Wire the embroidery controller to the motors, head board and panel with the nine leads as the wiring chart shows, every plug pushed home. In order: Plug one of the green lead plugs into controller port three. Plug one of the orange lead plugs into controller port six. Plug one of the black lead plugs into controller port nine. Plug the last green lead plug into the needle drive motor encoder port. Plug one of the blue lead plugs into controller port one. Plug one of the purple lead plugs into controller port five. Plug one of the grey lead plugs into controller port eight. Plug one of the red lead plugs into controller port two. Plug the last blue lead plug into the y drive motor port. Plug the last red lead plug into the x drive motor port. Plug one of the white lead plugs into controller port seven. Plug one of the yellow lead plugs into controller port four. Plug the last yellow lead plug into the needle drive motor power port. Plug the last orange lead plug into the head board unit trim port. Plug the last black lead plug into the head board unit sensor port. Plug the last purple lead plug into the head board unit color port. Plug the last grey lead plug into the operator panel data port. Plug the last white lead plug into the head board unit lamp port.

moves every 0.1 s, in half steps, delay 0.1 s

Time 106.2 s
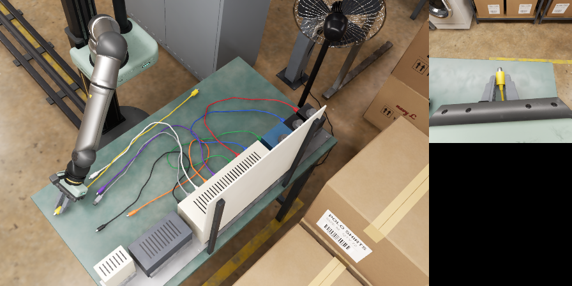C559 R388852387458574448422500563017e434752484

R501466498
R506444489500496500500
R516426480500492500500
R537412482500486500500
R558410492500480500500e471448543
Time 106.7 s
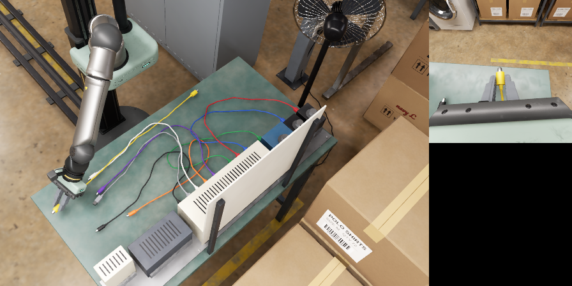C559 R391838384460574446420500559017e428743490

R581426511500474500500
R598448528500472500500
R611466539500470500500
R612480544500470500500
R610486547500470500500
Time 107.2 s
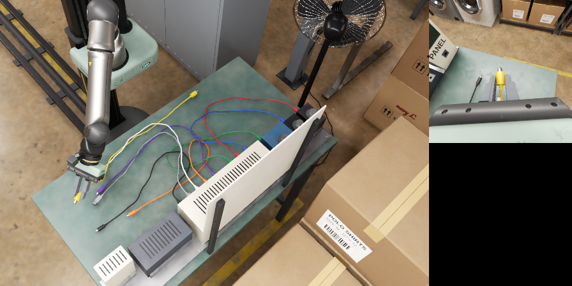C559 R416822390475574438407500537017e430731505

R614488549500472500500
R612488548500472500500
R612490548500470500500
R614494551500468500500
R614498551501470498500
